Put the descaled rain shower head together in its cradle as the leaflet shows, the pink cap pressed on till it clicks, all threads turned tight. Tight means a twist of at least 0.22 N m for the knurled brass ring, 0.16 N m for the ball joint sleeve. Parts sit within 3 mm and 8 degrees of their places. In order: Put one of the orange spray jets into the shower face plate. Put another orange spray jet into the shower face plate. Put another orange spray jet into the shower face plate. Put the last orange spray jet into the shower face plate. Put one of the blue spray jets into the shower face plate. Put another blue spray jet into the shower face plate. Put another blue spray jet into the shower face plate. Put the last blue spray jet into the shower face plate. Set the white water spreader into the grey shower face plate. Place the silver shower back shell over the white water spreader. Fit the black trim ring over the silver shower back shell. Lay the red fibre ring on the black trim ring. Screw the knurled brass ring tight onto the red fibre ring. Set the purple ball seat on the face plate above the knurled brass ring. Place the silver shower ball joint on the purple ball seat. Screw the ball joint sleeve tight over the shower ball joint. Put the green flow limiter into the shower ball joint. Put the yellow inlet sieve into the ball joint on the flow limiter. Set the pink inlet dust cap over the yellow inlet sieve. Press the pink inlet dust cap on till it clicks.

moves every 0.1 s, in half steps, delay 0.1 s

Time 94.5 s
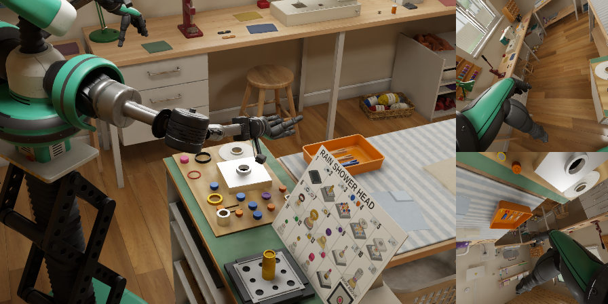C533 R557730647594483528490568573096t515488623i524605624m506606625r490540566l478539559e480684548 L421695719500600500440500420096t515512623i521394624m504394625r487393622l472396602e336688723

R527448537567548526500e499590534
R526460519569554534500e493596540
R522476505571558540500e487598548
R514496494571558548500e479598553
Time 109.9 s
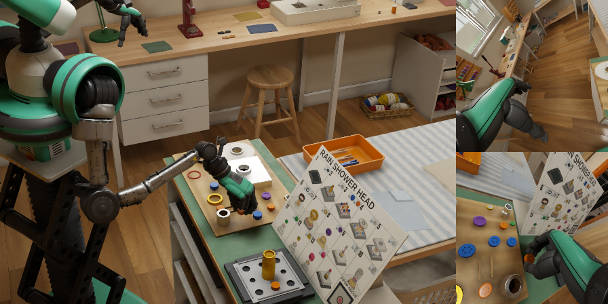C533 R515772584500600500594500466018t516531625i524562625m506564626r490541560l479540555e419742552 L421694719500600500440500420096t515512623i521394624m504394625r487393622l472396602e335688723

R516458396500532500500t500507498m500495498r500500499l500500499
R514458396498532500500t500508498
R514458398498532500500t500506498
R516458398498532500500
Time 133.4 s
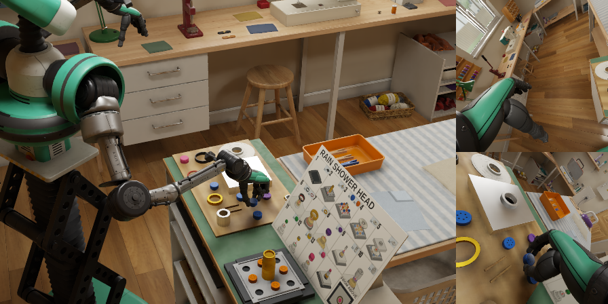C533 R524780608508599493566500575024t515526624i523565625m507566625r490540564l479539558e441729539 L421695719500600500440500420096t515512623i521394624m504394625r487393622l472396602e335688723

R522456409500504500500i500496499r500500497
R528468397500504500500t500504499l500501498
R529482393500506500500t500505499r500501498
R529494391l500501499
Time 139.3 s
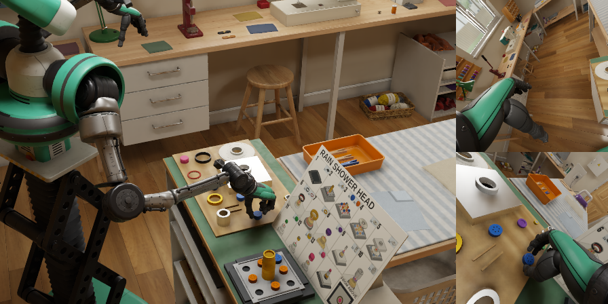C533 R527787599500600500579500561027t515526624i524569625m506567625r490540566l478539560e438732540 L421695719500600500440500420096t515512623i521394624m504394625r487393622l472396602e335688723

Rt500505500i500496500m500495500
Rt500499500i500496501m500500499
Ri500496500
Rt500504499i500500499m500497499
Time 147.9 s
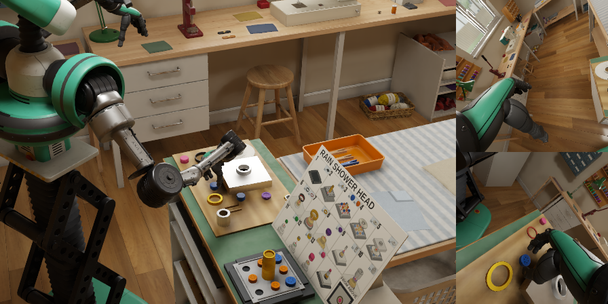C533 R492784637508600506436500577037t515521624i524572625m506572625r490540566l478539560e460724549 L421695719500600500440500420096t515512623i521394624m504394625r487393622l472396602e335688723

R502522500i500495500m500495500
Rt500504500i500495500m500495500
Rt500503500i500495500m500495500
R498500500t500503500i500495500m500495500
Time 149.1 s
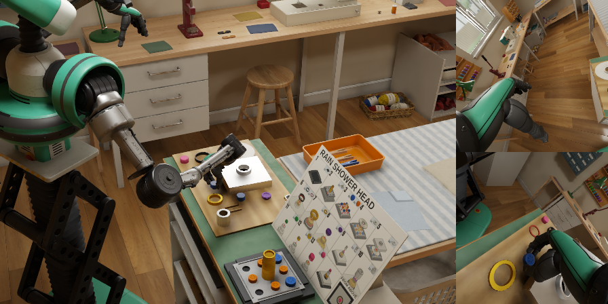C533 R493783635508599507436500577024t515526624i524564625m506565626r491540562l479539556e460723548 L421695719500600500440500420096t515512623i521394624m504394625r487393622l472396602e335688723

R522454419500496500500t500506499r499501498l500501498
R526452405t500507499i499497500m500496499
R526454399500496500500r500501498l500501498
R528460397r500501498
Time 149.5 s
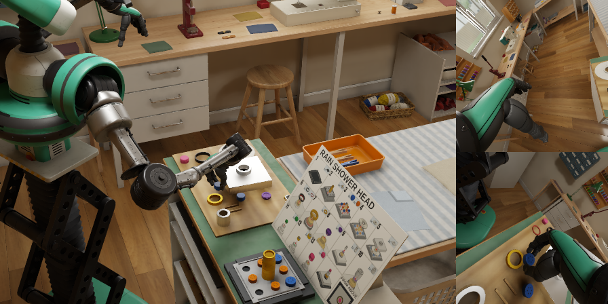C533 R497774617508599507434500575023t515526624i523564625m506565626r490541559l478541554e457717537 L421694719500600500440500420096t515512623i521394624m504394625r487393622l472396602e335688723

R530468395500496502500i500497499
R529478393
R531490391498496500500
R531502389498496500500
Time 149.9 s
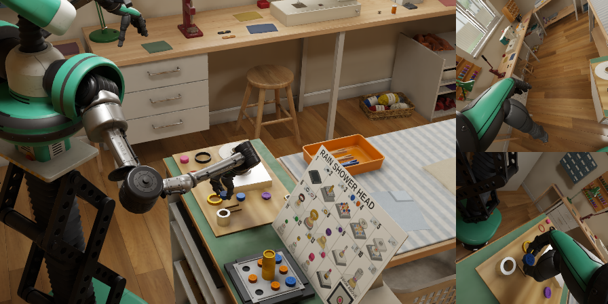C533 R503769596508599508433500574023t515526624i524564625m506565626r490542558l478541553e450714531 L421695719500600500440500420096t515512623i521394624m504394625r487393622l472396602e335688723

R531510389
R529516391500496500500
R529520391
R529520391498496500500
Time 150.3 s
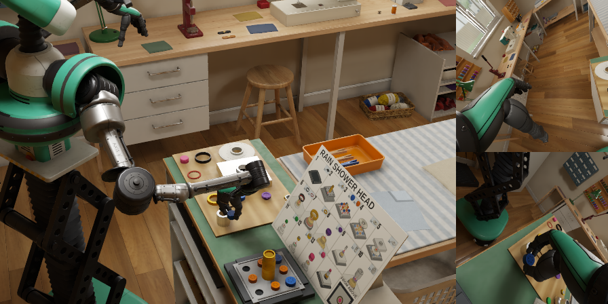C533 R508771574508599508431500572023t515526624i524564625m506565626r490542558l478541553e448713529 L421695719500600500440500420096t515512623i521394624m504394625r487393622l472396602e335688723

R531522391e514480496
R531522391498496500500
R529522391
R528518397498496500500
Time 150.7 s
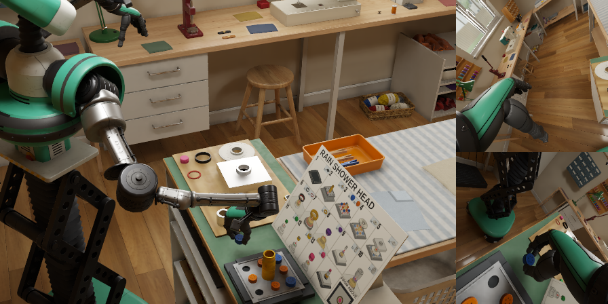C533 R514776552507599508429500571023t515526624i524564625m506565626r490542558l478541553e451709529 L421695719500600500440500420096t515512623i521394624m504394625r487393622l472396602e335688723

R522522419
R513528450
R507526476
hold
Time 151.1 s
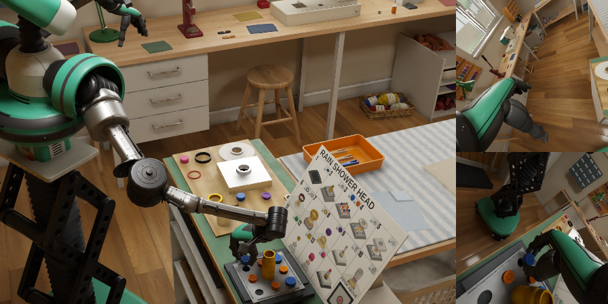C533 R517781541507599508428500570023t515526624i524564625m506565626r490542558l478541553e457708532 L421694719500600500440500420096t515512623i521394624m504394625r487393622l472396602e335688723

hold
hold
hold
R498506500500500498500
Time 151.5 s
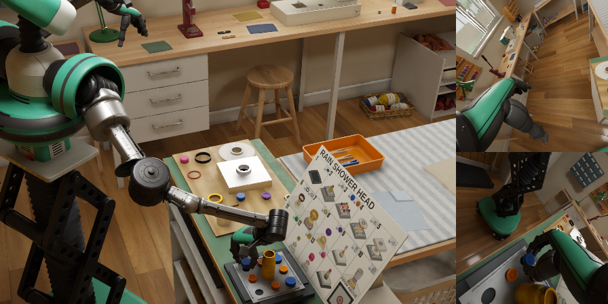C533 R517781540507599507428500570023t515526624i524564625m506565626r490542558l478541553e457708532 L421694719500600500440500420096t515512623i521394624m504394625r487393622l472396602e335688723

R498514500500500496500
R498518500500500496500
R500514500
R500508500
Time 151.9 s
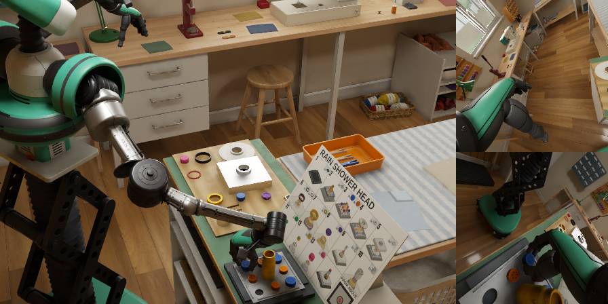C533 R517784540509599507428502570023t515526624i524564625m506565626r490542558l478541553e456709532 L421694719500600500440500420096t515512623i521394624m504394625r487393622l472396602e335688723

hold
hold
hold
Rt500504499i500499500m500498499
Rt499500500i500499500m500499500
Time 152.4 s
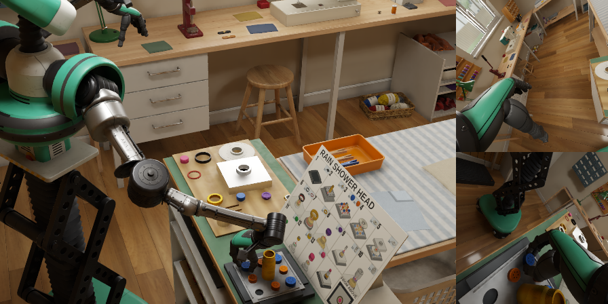C533 R517784540509599507428502570023t515526624i524564625m506565626r490542558l478541553e456710532 L421695719500600500440500420096t515512623i521394624m504394625r487393622l472396602e335688723

Rt500499500i500501500m500501500
Rt500498500i500502500m500502500
Rt500498500i500503500m500503500
Rt500497500i500503500m500503500
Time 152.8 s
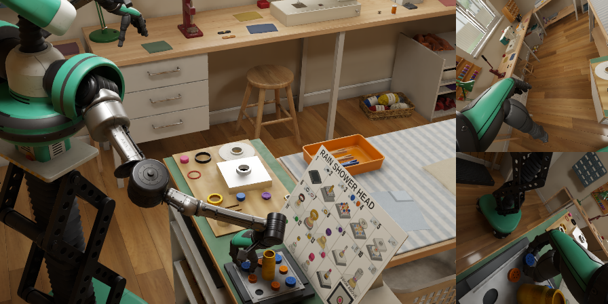C533 R517784540509599507428502570028t515524625i524566625m506566626r490542558l478541553e456710532 L421695719500600500440500420096t515512623i521394624m504394625r487393622l472396602e335688723

R500496500i500503500m500505500
R500490500t500499500m500505500
R500474502i500502500m500504500r500499502l500499501
R498462508500504500500t500499500i500503500l501498503
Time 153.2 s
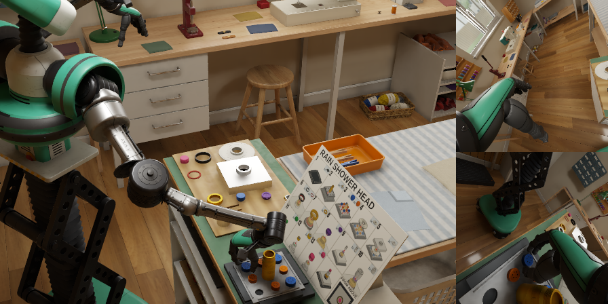C533 R517782540509599507428502570034t515522625i524569625m507572626r490542558l478541553e456709531 L421695719500600500440500420096t515512623i521394624m504394625r487393622l472396602e335688723

R497462526500514500500t500498500i500504500m500502500
R495472546500526502500r500500502l501498503
R495484562500536502500t500499500l500500502e470512487
R498494568498538502500r500500502l500500502
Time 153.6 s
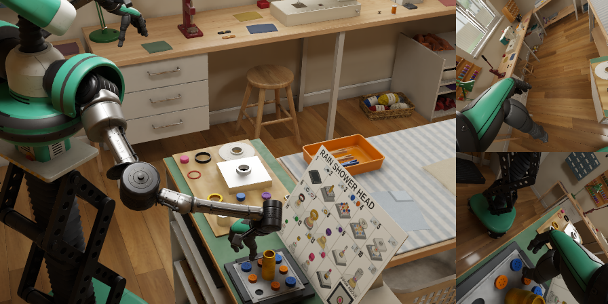C533 R517776548510599505440502580038t515520625i524573625m507574626r490541561l479538557e450710528 L421694719500600500440500420096t515512623i521394624m504394625r487393622l472396602e335688723

R498500568498540502500r500500502l500500502
R496504568500540504500r500500502
R496504568500540504500r500500502
R496502568500538502500r500500502l500501501
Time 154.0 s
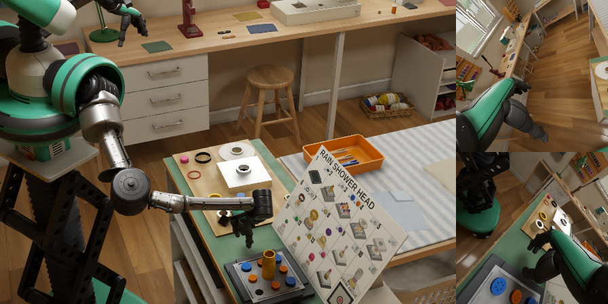C533 R516777562508600501464502593038t515520625i524573625m507574626r490541564l479538559e445714528 L421695719500600500440500420096t515512623i521394624m504394625r487393622l472396602e335688723

R496502568500538502500r500500502
R496502568502540502500
R496502568500540502500
R498502568500540502500
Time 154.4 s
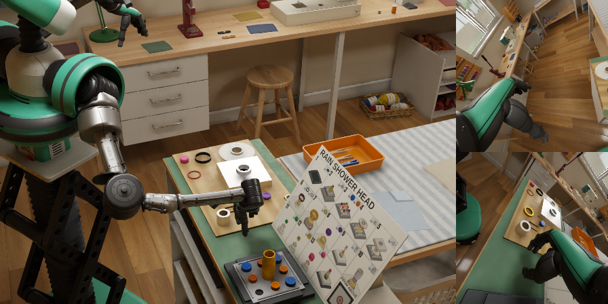C533 R516777575507600499491501600038t515520625i524573625m507574626r490541566l478539559e440718529 L421695719500600500440500420096t515512623i521394624m504394625r487393622l472396602e335688723

R498502568500540502500
R496502568502540502500e488512504
R496502568502538502500
R496502566502538502500
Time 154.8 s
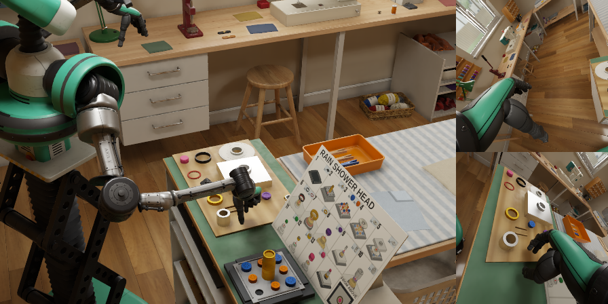C533 R515777589505600498518501598038t515520625i524573625m507574626r490541566l478539559e438720530 L421695719500600500440500420096t515512623i521394624m504394625r487393622l472396602e335688723

R498502566502540502500
R496502568502540502500
R496502568502540502500
R496502568500540502500
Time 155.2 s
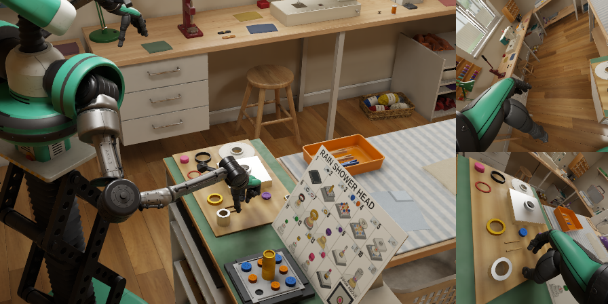C533 R515778603503600498544500590038t515520625i524573625m507574626r490541566l478539559e437724533 L421694719500600500440500420096t515512623i521394624m504394625r487393622l472396602e335688723

R498502568500540504500
R498502568502538502500
R498502564502538502500
R495504558502534502500
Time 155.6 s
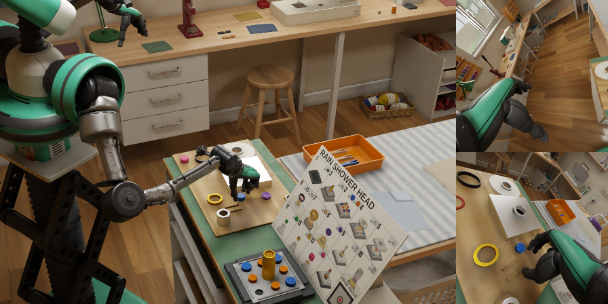C533 R514778616500600499566501575038t515520625i524573625m507574626r490541566l478539559e438731540 L421695719500600500440500420096t515512623i521394624m504394625r487393622l472396602e335688723

R497512542502526500500
R499520524500514500500
R500516508500506500500
R500506502
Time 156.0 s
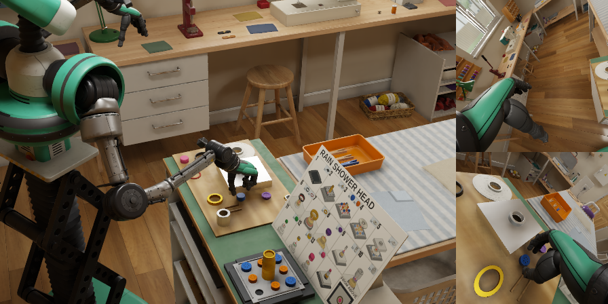C533 R514781622500600500575501566038t515520625i524573625m507574626r490541566l478539559e438735546 L421695719500600500440500420096t515512623i521394624m504394625r487393622l472396602e335688723

hold
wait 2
R500512500
R500524500t500504500i500497500m500496500
R500528500t500506500i500495500m500494500
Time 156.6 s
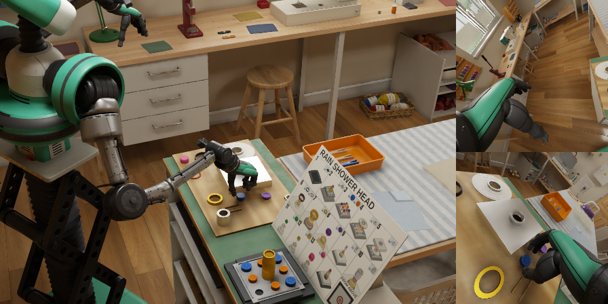C533 R514783622500600500575500566038t515520625i524573625m507574626r490541566l478539559e437736546 L421695719500600500440500420096t515512623i521394624m504394625r487393622l472396602e335688723

R500522500i500495500m500494500
R500512500t500505500i500495500m500494500
Rt500505500i500495500m500494500
Rt500500499i500495500m500499500
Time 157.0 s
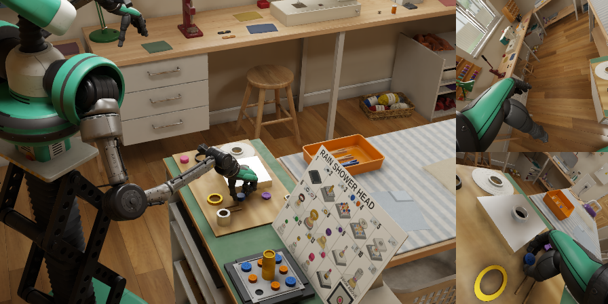C533 R514787622500600500575500566025t515526625i524566625m507567626r490541566l478539559e437736546 L421695719500600500440500420096t515512623i521394624m504394625r487393622l472396602e335688723

Rt500500499i500495500m500500499
Rt500503500i499499500m500497499
Rt501509498i499499499m500495498r500500499l501500499
Rt501509499m500496499r500500497l501500497
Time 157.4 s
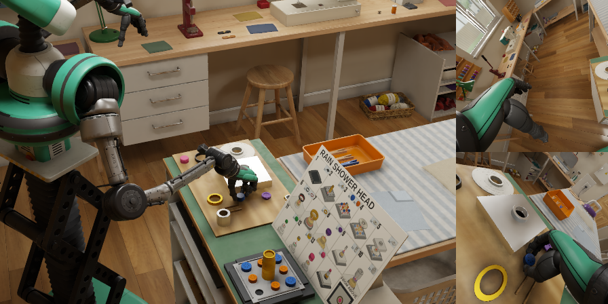C533 R514787622500600500575500566024t515525625i524563626m507565626r490541566l478539559e437736546 L421695719500600500440500420096t515512623i521394624m504394625r487393622l472396602e335688723

R500492500
R500476500t500507499i500497500m499496499r500500497l500500497
R502458486500506500500r500500497
R505446460500514500500
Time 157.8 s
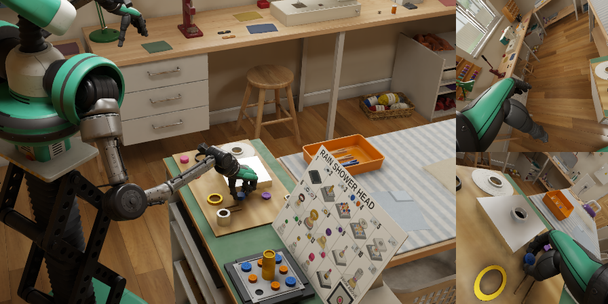C533 R514784622500600500575500566023t515527625i524564626m506566626r490541562l479539556e437735545 L421695719500600500440500420096t515512623i521394624m504394625r487393622l472396602e335688723

R510444430500524500500i499497499m500495498r500501498l500501498
R512448408500532500500
R514454398500536500500t500508498r499501498
R514458396500538500500m500495498l500501499
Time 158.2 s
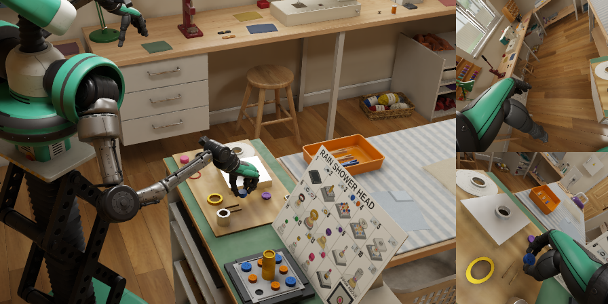C533 R516773608500600500586500551023t515527625i524564626m506565626r490541560l479540554e430733540 L421695719500600500440500420096t515512623i521394624m504394625r487393622l472396602e335688723

R514458396498538500500r500501498
R514456396498538500500t499508498
R513456394498538500500l501500499
R513458394500538500500
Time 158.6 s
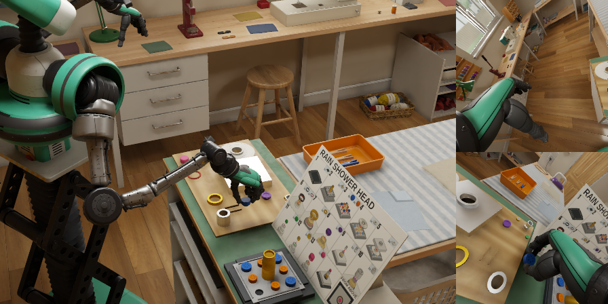C533 R518764586500600500596500527022t515527625i524564626m506565625r490542558l478541553e423732536 L421695719500600500440500420096t515512623i521394624m504394625r487393622l472396602e335688723

R515460394500538502500
R515462394498538502500
R515470392498538500500
R515480390498538500500
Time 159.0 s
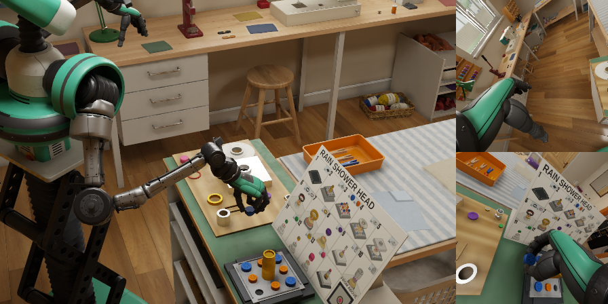C533 R521756565500600500600500501022t515527625i524564626m506565625r490542557l479541552e420731535 L421694719500600500440500420096t515512623i521394624m504394625r487393622l472396602e335688723

R515492390498538500500
R515502390498540500500
R515512390500540500500
R515520390500540500500
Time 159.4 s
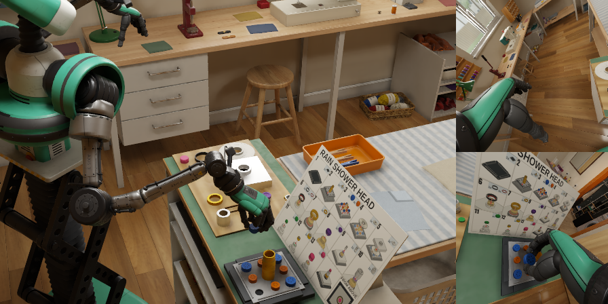C533 R523755542500600500597500474022t515527625i524564626m506565625r490542557l479541552e419731535 L421694719500600500440500420096t515512623i521394624m504394625r487393622l472396602e335688723

R514536396498536500500
R512556408498532500500
R510576432498524500500
R507590462498514498500e498512514
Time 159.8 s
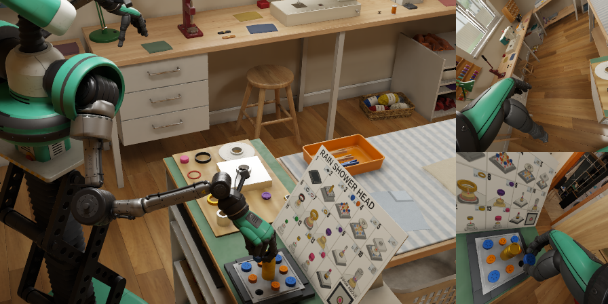C533 R526764522499600501588501452022t515527625i524564626m506565625r490542557l479541552e421732537 L421694719500600500440500420096t515512623i521394624m504394625r487393622l472396602e335688723

R504586486498506498500
R500568498
R500540502
R500518502
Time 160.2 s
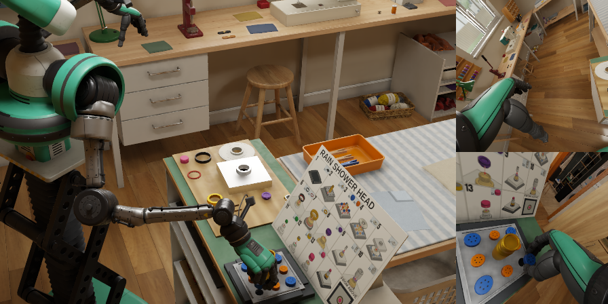C533 R526779519500600500585500448022t515527625i524564626m506565625r490542557l479541552e421734539 L421694719500600500440500420096t515512623i521394624m504394625r487393622l472396602e335688723

hold
hold
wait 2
R500506502
R498512502
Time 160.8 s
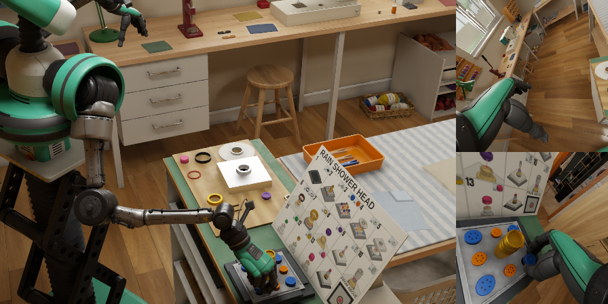C533 R526781519500600500585500448022t515527625i524564626m506565625r490542557l479541552e420734540 L421695719500600500440500420096t515512623i521394624m504394625r487393622l472396602e335688723

R498514502
R498512500
R500508500
hold
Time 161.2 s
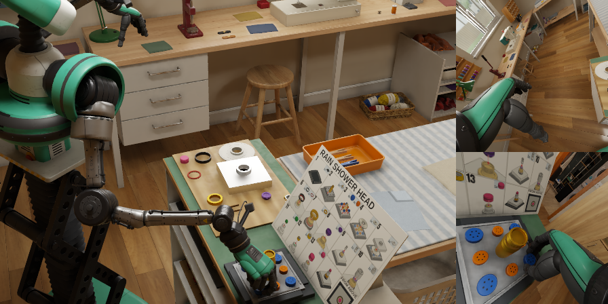C533 R526783519500600500585500448022t515527625i524564626m506565625r490542557l479541552e420735540 L421695719500600500440500420096t515512623i521394624m504394625r487393622l472396602e335688723

hold
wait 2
Rt499506499m500496499
Rt500502500i500499500m500499500
Rt500499500i500501500m500501500
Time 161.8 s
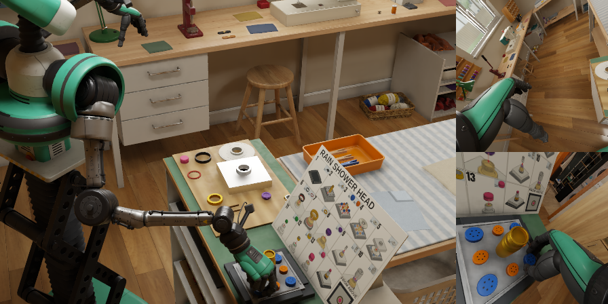C533 R526784519500600500585500448023t514527625i524564625m506566626r490542557l479541552e420735540 L421695719500600500440500420096t515512623i521394624m504394625r487393622l472396602e335688723

Rt500499500i500502500m500501500
Rt500498500i500502500m500502500
R500498500t500498500i500503500m500502500
R500494500t500496500i500506500m500504500r500499501l500500501
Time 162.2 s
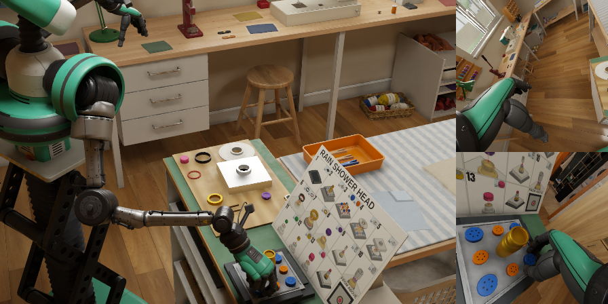C533 R526783519500600500585500448027t514525625i524566626m506567626r490542557l479541552e420735540 L421695719500600500440500420096t515512623i521394624m504394625r487393622l472396602e335688723

R500490500t501498500i500505500r500500503l500499502
R500476500r500500504l501497503
R500456500r500499504l500499505
R500428500r500500503l500500504
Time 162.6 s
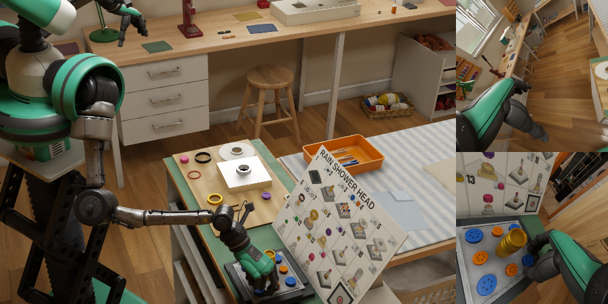C533 R526780519500600500585500448034t515522625i524571626m506571626r490542561l479539555e420734539 L421695719500600500440500420096t515512623i521394624m504394625r487393622l472396602e335688723

R498406506r500500502
R497404532r500500502l500500502
R493416560t500499500i500501500m500502500
R492450588t500493500i500507500m500507500r500499501e508502502
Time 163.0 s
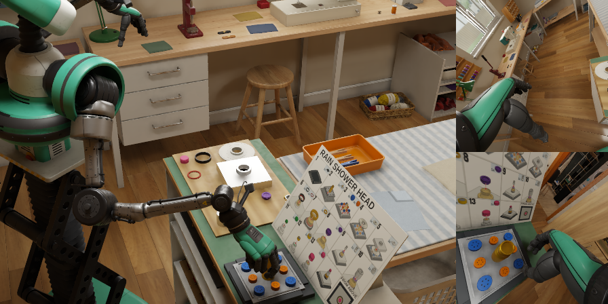C533 R526763523501600500585500448034t515522625i524571626m506571626r490541564l478539559e421732537 L421694719500600500440500420096t515512623i521394624m504394625r487393622l472396602e335688723

R491482608500500502500t500489500i500511500m500511500r500499501
R487504618
R487506618m500504499r500499501
R487508616
